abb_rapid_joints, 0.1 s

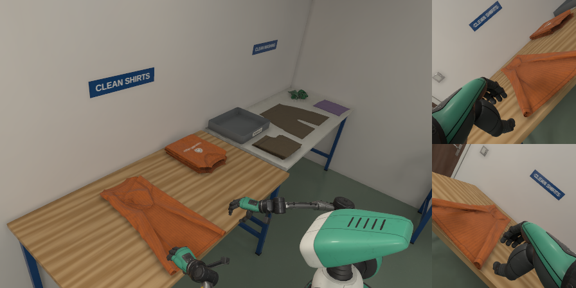R joints 70 67 -58 128 39 -54 52, 560 -163 949, 39 12 -91, 88 25 41, 43, tips 15 17 124, 21 75 125, 4 77 125, -12 79 122, -28 80 109. L joints 59 69 -45 126 42 -54 44, 562 195 943, 37 -10 -92, -89 25 -39, 47, tips 15 -16 124, 21 -78 125, 4 -78 126, -13 -78 121, -27 -80 109. Torso joints 181. Base. Camera 52 794 1964, 50 -70 -51, -77 -63 11
T_ROB_R: MoveAbsJ [70.3,67.4,-57.6,127.7,38.8,-54.3,51.7], vmax, fine, tool0;
T_ROB_R: g_MoveTo 43.2;
T_ROB_R: Set_thumb [15.5,17.4,124.2];
T_ROB_R: Set_index [21.0,74.6,125.2];
T_ROB_R: Set_middle [4.0,76.6,124.8];
T_ROB_R: Set_ring [-12.2,78.8,121.8];
T_ROB_R: Set_little [-27.9,80.0,109.3];
T_ROB_L: MoveAbsJ [58.9,68.8,-45.2,126.4,42.3,-53.9,44.3], vmax, fine, tool0;
T_ROB_L: g_MoveTo 46.9;
T_ROB_L: Set_thumb [14.9,-15.8,124.4];
T_ROB_L: Set_index [20.8,-77.8,125.2];
T_ROB_L: Set_middle [4.1,-77.6,125.7];
T_ROB_L: Set_ring [-12.7,-78.1,121.3];
T_ROB_L: Set_little [-27.4,-80.3,109.2];
Set_torso [180.7];
Set_base [0.0,0.0,0.0];

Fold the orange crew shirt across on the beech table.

T_ROB_R: MoveAbsJ [63.6,67.8,-58.3,129.3,23.6,-50.0,60.6], vmax, fine, tool0;
T_ROB_R: g_MoveTo 46.4;
T_ROB_R: Set_thumb [14.6,15.7,124.1];
T_ROB_R: Set_index [21.0,77.7,125.1];
T_ROB_R: Set_middle [4.1,77.9,124.8];
T_ROB_R: Set_ring [-12.2,78.6,121.8];
T_ROB_R: Set_little [-27.8,80.4,109.4];
T_ROB_L: MoveAbsJ [51.9,69.7,-45.4,127.8,28.9,-47.0,52.4], vmax, fine, tool0;
T_ROB_L: g_MoveTo 47.1;
T_ROB_L: Set_thumb [14.8,-15.4,124.4];
T_ROB_L: Set_index [20.8,-78.3,125.2];
T_ROB_L: Set_middle [4.1,-77.8,125.7];
T_ROB_L: Set_ring [-12.8,-78.1,121.8];
T_ROB_L: Set_little [-27.2,-80.2,109.1];
